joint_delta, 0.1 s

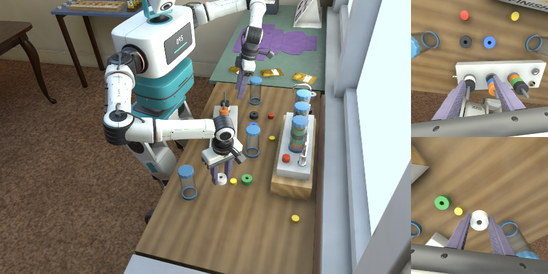R joints 84 58 -95 94 -87 83 -110, 452 -313 87, -11 7 -99, -57 -82 0, 40. L joints 102 37 -102 113 -70 80 -79, 354 104 174, -19 -11 -98, 47 -88 0, 64. Torso joints 350. Base. Camera 795 -985 946, -38 65 -66, 89 45 -7

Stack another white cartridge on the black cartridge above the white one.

R516480513569509519590490 L509565486480484515485500 B500500500
